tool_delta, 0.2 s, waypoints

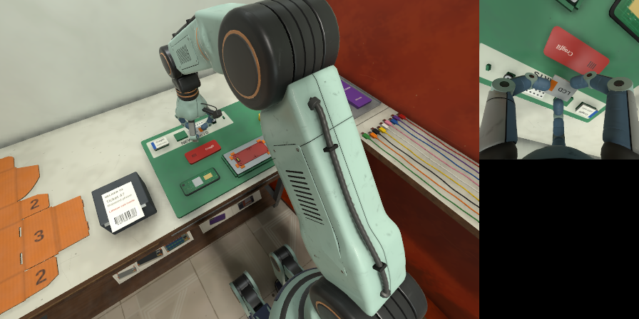R -140 527 497, 0 100 0, -84 0 -54, 36, tips 0 -23 132, 24 13 133, -24 12 133. Base. Camera 1384, 0 81 59, 100 0 0

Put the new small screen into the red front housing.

R540473500500501500485t500502499i493498497m507497497 B500500500
